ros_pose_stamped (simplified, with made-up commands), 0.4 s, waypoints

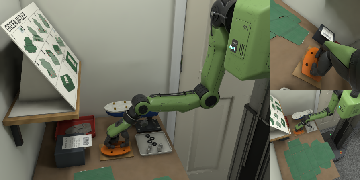R 496 -163 797, 0 2 -100, 100 -5 0, 11, tips 18 28 107, 17 64 108, 7 44 74, -10 40 66. Base. Camera 598 630 1494, -20 -86 -46, -98 22 0
pose: {position: {x: 0.4956, y: -0.1626, z: 0.7973}, orientation: {x: -0.723, y: -0.690, z: -0.005, w: 0.007}}
gripper: {position: 0.0111}
thumb: {thumb_x: 0.0177, thumb_y: 0.0278, thumb_z: 0.1068}
index: {index_x: 0.0174, index_y: 0.0644, index_z: 0.1084}
middle: {middle_x: 0.0067, middle_y: 0.0436, middle_z: 0.0736}
ring: {ring_x: -0.0098, ring_y: 0.0404, ring_z: 0.0661}
base: {forward: 0.0000, left: 0.0000, turn_left: 0.000}

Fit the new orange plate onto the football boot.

pose: {position: {x: 0.4956, y: -0.1627, z: 0.7973}, orientation: {x: -0.723, y: -0.690, z: -0.005, w: 0.007}}
gripper: {position: 0.0000}
thumb: {thumb_x: 0.0180, thumb_y: 0.0318, thumb_z: 0.1037}
index: {index_x: 0.0186, index_y: 0.0584, index_z: 0.1052}
middle: {middle_x: 0.0067, middle_y: 0.0435, middle_z: 0.0706}
ring: {ring_x: -0.0098, ring_y: 0.0404, ring_z: 0.0631}
